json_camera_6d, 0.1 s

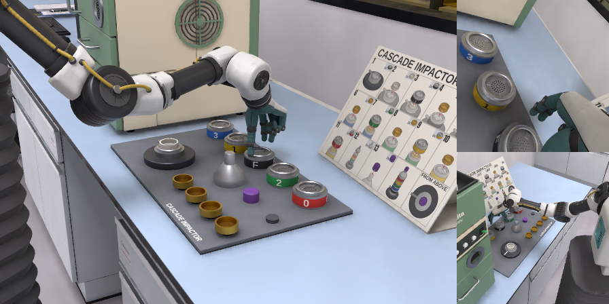R 74 -20 1375, -1 92 39, 44 -35 83, 86, tips 15 -4 125, 24 97 126, 6 97 125, -10 40 66, -22 39 60. Base. Camera 581, 0 -92 -39
{"arm": {"position": [0.074, -0.020, 1.375], "rotation": [-0.899, -0.177, 0.400, 0.437, -0.346, 0.830], "gripper": 0.086, "thumb": [0.015, -0.004, 0.125], "index": [0.024, 0.097, 0.126], "middle": [0.006, 0.097, 0.125], "ring": [-0.010, 0.040, 0.066], "little": [-0.022, 0.039, 0.060]}, "base": [0.000, 0.000, 0.000]}

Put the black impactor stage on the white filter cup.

{"arm": {"position": [0.073, -0.016, 1.377], "rotation": [-0.899, -0.177, 0.400, 0.437, -0.346, 0.830], "gripper": 0.086, "thumb": [0.015, -0.004, 0.125], "index": [0.024, 0.097, 0.126], "middle": [0.006, 0.097, 0.125], "ring": [-0.010, 0.040, 0.066], "little": [-0.021, 0.039, 0.060]}, "base": [0.000, 0.000, 0.000]}
